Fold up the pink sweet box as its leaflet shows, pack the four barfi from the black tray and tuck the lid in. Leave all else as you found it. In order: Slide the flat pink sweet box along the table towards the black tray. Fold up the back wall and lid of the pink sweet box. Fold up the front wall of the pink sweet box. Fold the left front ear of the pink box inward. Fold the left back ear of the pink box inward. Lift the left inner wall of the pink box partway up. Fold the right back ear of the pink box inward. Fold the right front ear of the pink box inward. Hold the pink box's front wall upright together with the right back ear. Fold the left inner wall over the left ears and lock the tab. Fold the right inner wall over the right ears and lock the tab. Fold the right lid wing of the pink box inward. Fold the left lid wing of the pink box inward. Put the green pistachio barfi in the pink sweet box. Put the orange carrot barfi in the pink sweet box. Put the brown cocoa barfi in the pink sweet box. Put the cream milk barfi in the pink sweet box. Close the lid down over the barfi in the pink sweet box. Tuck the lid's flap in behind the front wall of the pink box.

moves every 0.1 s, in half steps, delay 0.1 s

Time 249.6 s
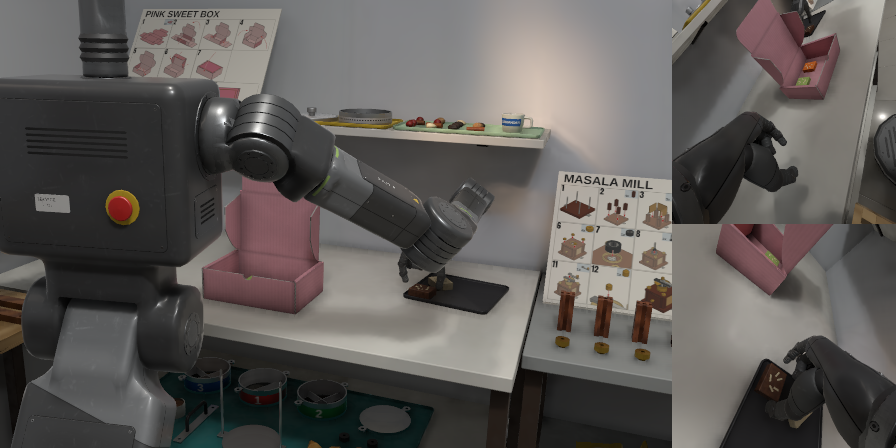C515 R547623599506599508415501553044t515506624i515586625m506544574r490540566l479539559e539572514 L380595599500600500411500455022t515479624i515427625m506457574r490460566l479461560e304576542

R498518498
hold
hold
hold
hold
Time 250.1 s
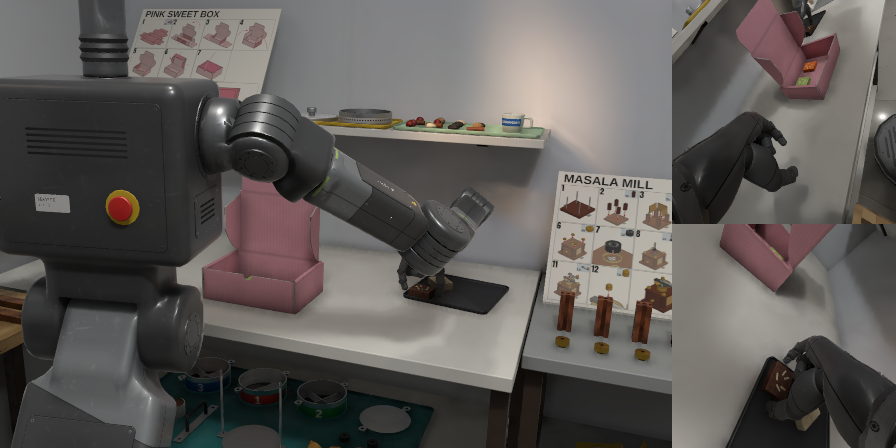C515 R547626599506599509415500553044t515506624i515586625m506544574r490540566l479539559e537573515 L380595599500600500411500455022t515479624i515427625m506457574r490460566l479461560e304576542

hold
R498496498
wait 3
Rt500505500i500494500
hold
Ri500495500
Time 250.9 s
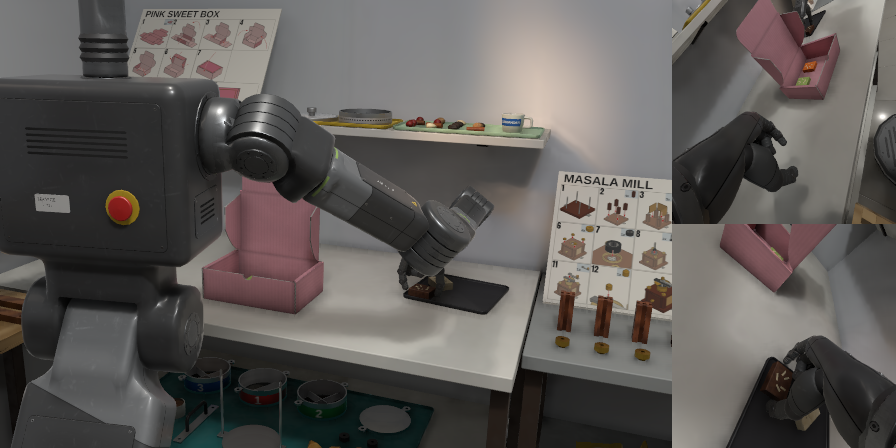C515 R547626599506599509415500553040t515509624i515583625m506544574r490540566l479539559e538573514 L380595599500600500411500455022t515479624i515427625m506457574r490460566l479461560e304576542

Rt500504500i500501500
Rt500504500i500501500
hold
Rt500504500
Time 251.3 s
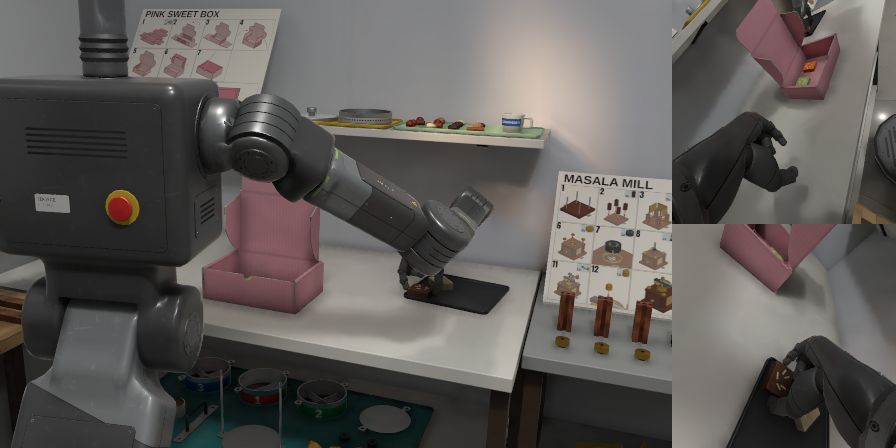C515 R547626599506599509415500553035t515513624i515583625m506544574r490540566l479539559e538573514 L380595599500600500411500455022t515479624i515427625m506457574r490460566l479461560e304576542

Rt500504500
Rt500504500
Rt500504500
hold
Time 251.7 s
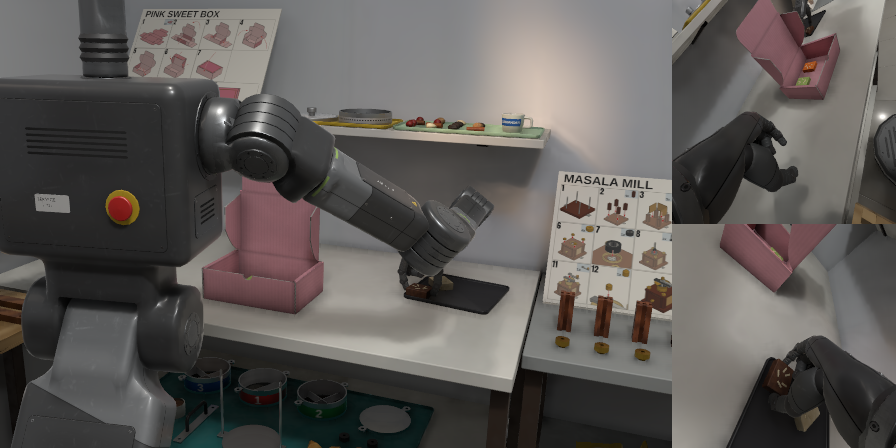C515 R547626599506599509415500553031t515517624i515583625m506544574r490540566l479539559e538573514 L380595599500600500411500455022t515479624i515427625m506457574r490460566l479461560e304576542

Rt501500500i500498500
Rt501504499i501494500m500500498r500500499l500500499
Rm500500497r500500497l500500497
Rt500505500i500494500m500500497
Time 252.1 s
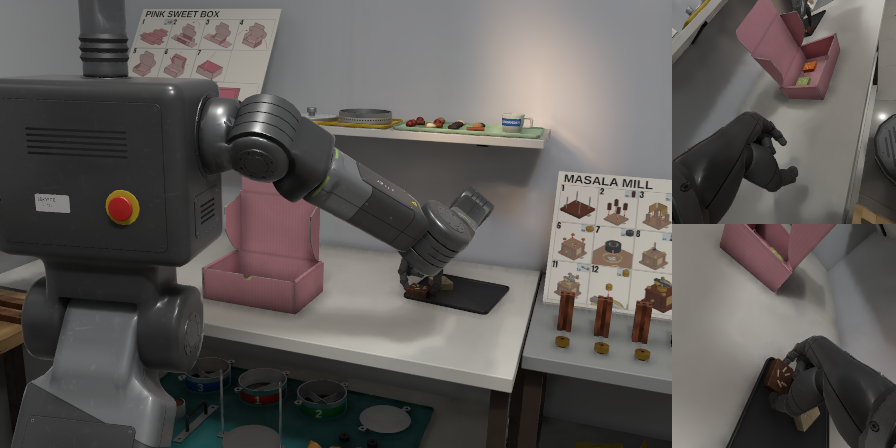C515 R547626599506599509415500553029t515519624i515581625m506544573r490540565l479539559e538573514 L380595599500600500411500455022t515479624i515427625m506457574r490460566l479461560e304576542

Rt500505500i500494500m500500497r500500497
Rm500500497r500500497l501501498
Ri500493499m500500497l501501498
Rt501505499m500500497r500501498l500501498
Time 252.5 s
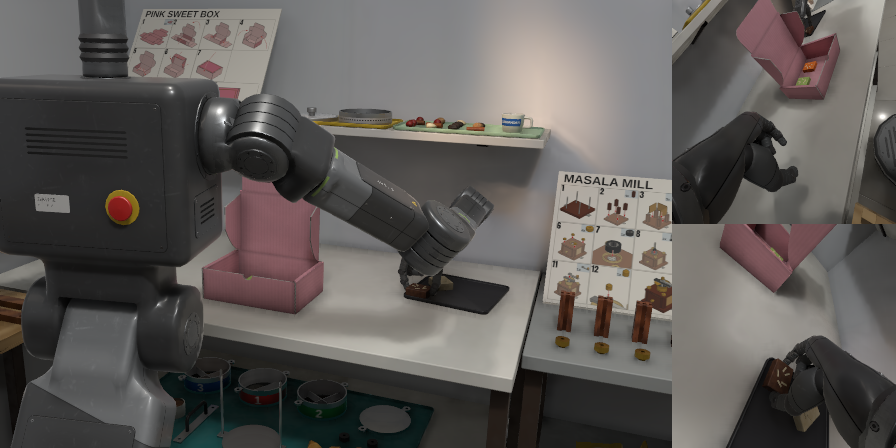C515 R547626599506599509415500553028t515519625i515580626m506544569r490540561l479540555e538573514 L380595599500600500411500455022t515479624i515427625m506457574r490460566l479461560e304576542

hold
hold
R498472498
R496448498
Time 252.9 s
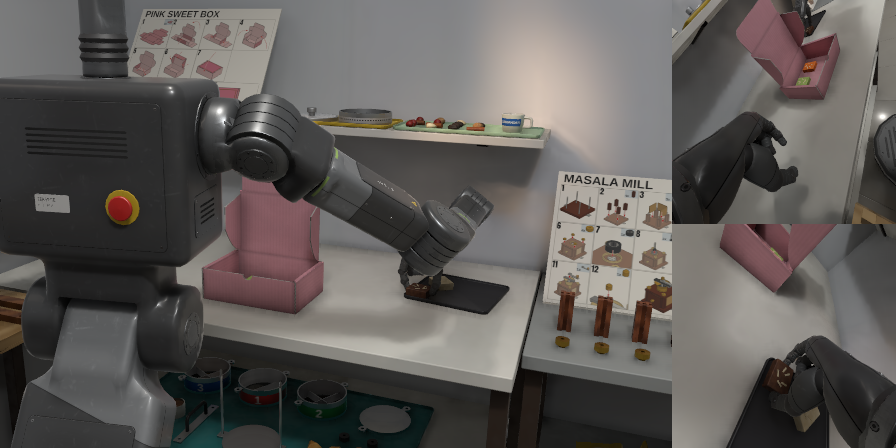C515 R547626599506599509415500553027t515519624i515579625m506544567r490541560l478541554e538573514 L380595599500600500411500455022t515479624i515427625m506457574r490460566l479461560e304576542

R480438495
R459446490500498500500t500506499i501495500r500501499
R429454482500494500500
R405458473500492500500
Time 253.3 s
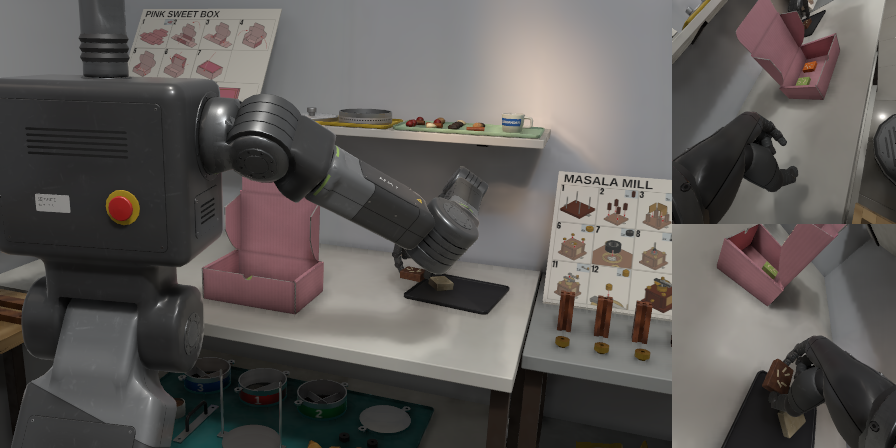C515 R541615598506599509415500552027t515519624i515579625m506544567r490542559l478541554e540571511 L380595599500600500411500455022t515479624i515427625m506457574r490460566l479461560e304576543

R392464464500490502500
R392468458500490502500
R403476448498490502500e510494459
R415482439498492500500
